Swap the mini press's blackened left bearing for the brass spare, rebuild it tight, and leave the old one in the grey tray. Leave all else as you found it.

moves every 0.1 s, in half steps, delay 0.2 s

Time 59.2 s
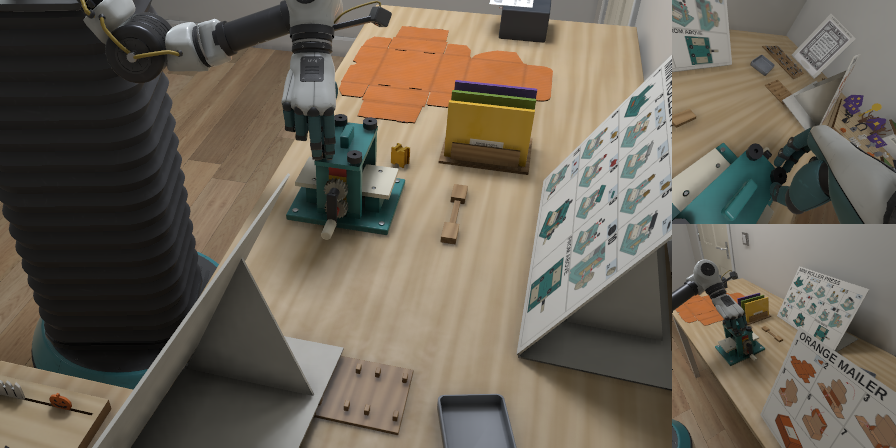C538 R495646488501600500476501403018t514528625i524561626m507562626r490540566l479539560e425620531

R497500503502468501500t501511497i499497498m499494497r500500498l500500499
R496498505502416501500t502519495i498495498m499492496r500500497l500500497
R495498503500392500500t501520494i499492497m499490496l501500497
R495498503498388499500t500518494r500500497
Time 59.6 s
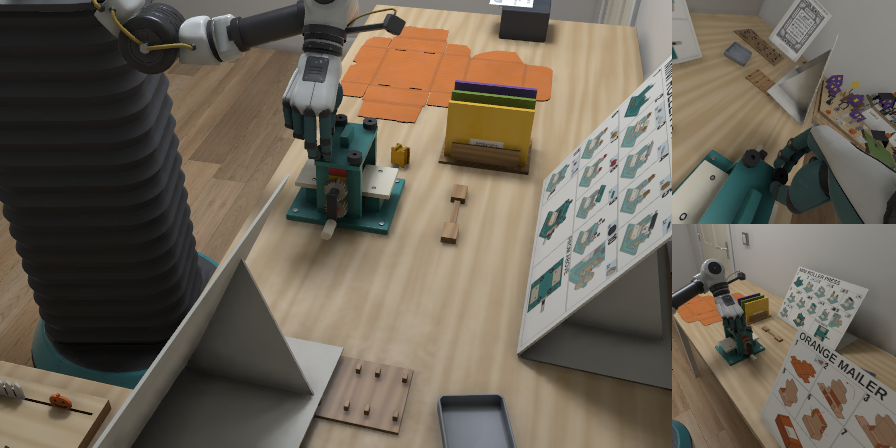C538 R495646488500600501492501400015t516530624i524560625m506561625r490540564l479539558e422622530

R498498501498386499500t499517494i498491497r500500497l501501498
R498498501500388500500t498517494i498491497l500500498
R496498501500388500500r500500497l500500498
R496498499500390500500t498518494i499492497l500500498
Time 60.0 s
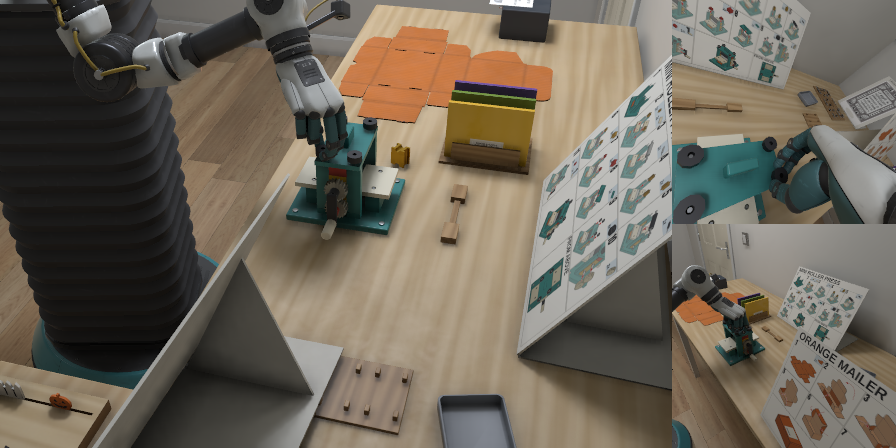C538 R495646488500600500568500427014t517531624i524559625m506561625r490540561l479540555e405628518

R498498499500390500500r500501497l500501498
R498498499500394500500
R498498499500396500500t497518494l500501498
R499498498502398499500r499501499
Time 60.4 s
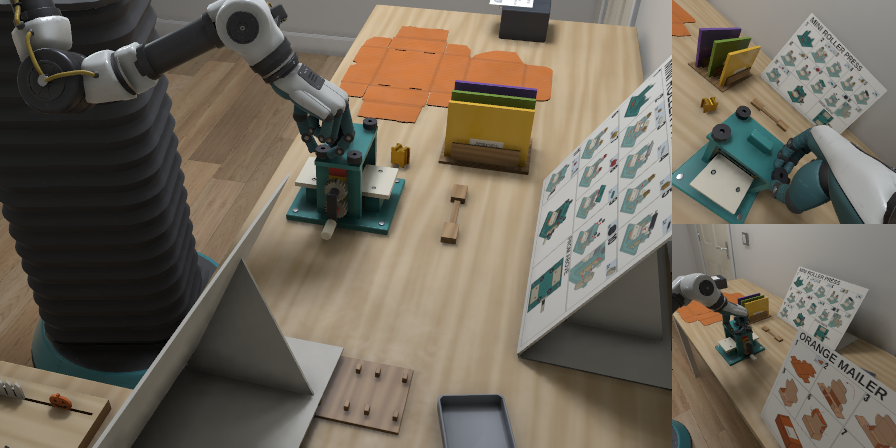C538 R495646488499600500600501499014t517531624i524559625m506561625r491541558l479541553e395621496

R499498498502402499500
R499496498500404500500
R501498496500402500500t497518494r500501499l500501499
R501498496500398500500
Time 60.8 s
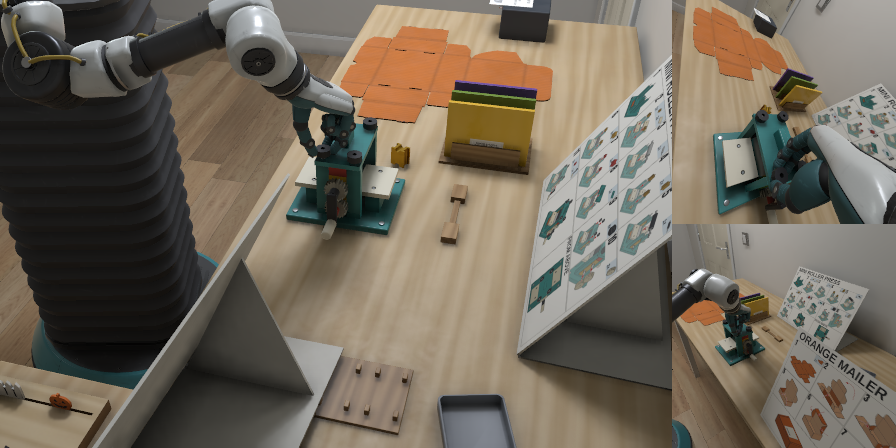C538 R494646488500600500581500559014t516531624i524559625m506561625r490542557l478541552e399613488

R501496498501406498500t498512496i499494498m500493497
R502494501502438501500t499503499i499497499m500498499l500499500
R502492501500484500500t500498500i500501500m500501500r500499501l500499501
R500494500498538499500t499497500i500503500m500503500
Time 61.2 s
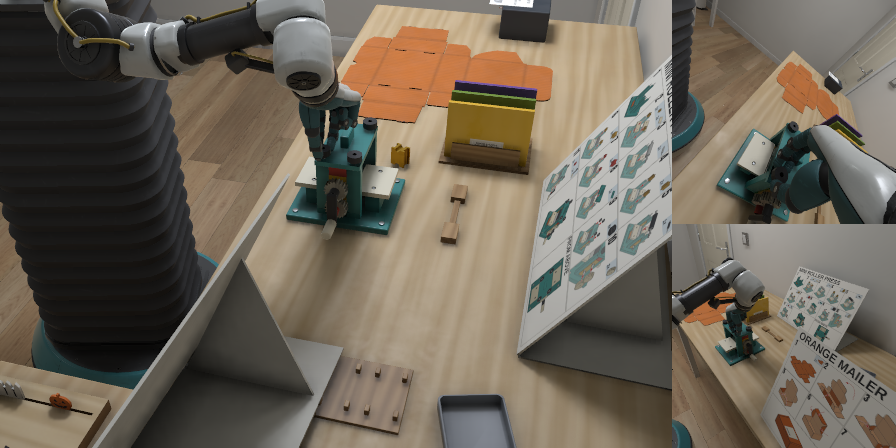C538 R494646488500600501523499597015t516531624i525560625m506562626r490542556l478542551e420605495

R498494499498580499500t499495500i500506500m500506500
R498494501500596500500t499494500i499508500m500508500r500499502l500500503
R502494501501600498500t499497500m499508499r500499506l500500503
R503498505500600500500i499503500l501499503
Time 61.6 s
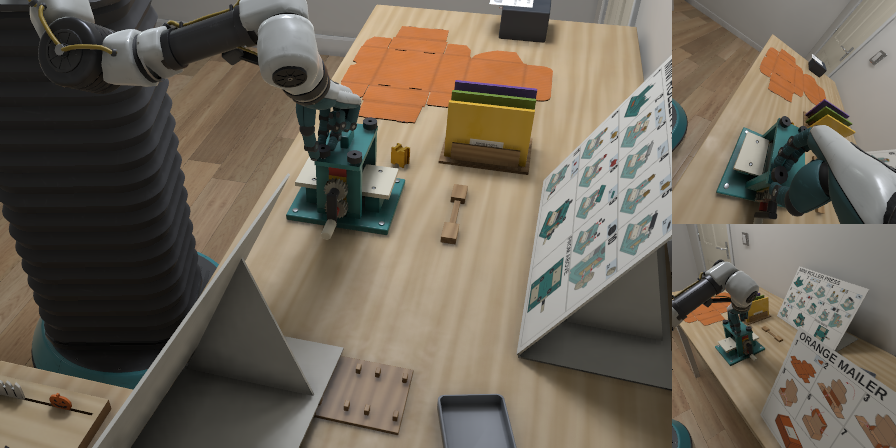C538 R494645487499600500564501577026t516526624i524566625m507567626r490541557l478541552e406610489

R503498505500596500500m500500499l501497504
R501496504499598498500m500498500r500500502l501498504
R499496504498602499500r500500502l501499504
R499496502498606499500r500500502l501500502
